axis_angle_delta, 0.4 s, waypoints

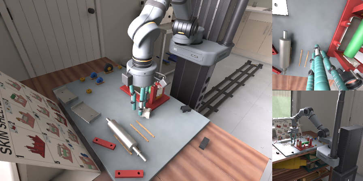R 608 158 51, 0 0 -100, -52 -86 0, 28. Base. Camera 914 474 467, -54 -60 -60, -76 65 3

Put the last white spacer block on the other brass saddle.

position: -3.0 -6.0 8.9; rotation: 0.00 0.00 1.00 23.1; gripper: 1.7
base: 0.0 0.0 0.0
